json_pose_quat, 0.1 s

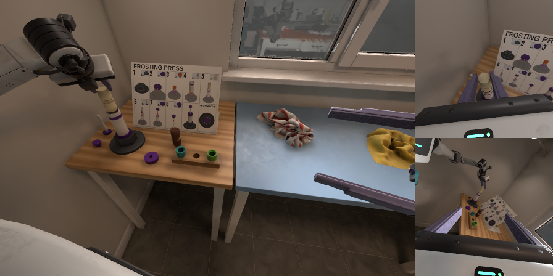R 417 -119 293, 20 97 -15, 90 -12 43, 128. L 499 536 264, 54 54 -64, 70 -71 -1, 37. Base. Camera 148 28 498, 69 25 -68, 34 -94 0
{"right": {"position": [0.417, -0.119, 0.293], "rotation": [0.290, -0.465, -0.598, -0.584], "gripper": 0.128}, "left": {"position": [0.499, 0.536, 0.264], "rotation": [0.164, -0.838, -0.344, -0.390], "gripper": 0.037}, "base": [0.000, 0.000, 0.000]}

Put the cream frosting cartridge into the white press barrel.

{"left": {"position": [0.499, 0.536, 0.252], "gripper": 0.033}}
